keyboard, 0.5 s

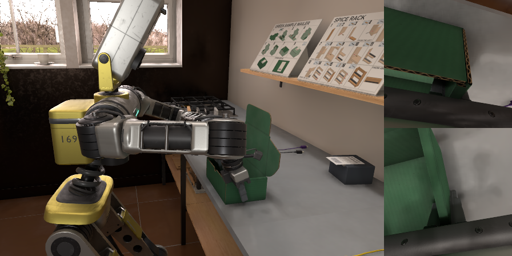R 174 488 864, 31 95 8, 24 0 -97, 9. L 126 489 1069, 32 95 8, -25 0 97, 9. Base. Camera 511, 0 28 96, 100 -1 0

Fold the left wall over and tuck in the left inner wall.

R> a24 r2 w97 x2 L> a23 r2 w96 x3
